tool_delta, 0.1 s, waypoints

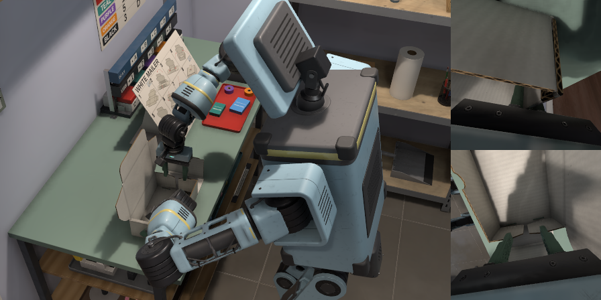R -161 1366 1347, -2 100 0, -97 -2 25, 57. L -245 1411 1138, -59 79 16, -27 -1 -96, 10. Base. Camera 1447, 0 68 73, 100 -1 0

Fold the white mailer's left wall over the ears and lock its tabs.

R499500518502501499502 L511500519501499500499 B500500500
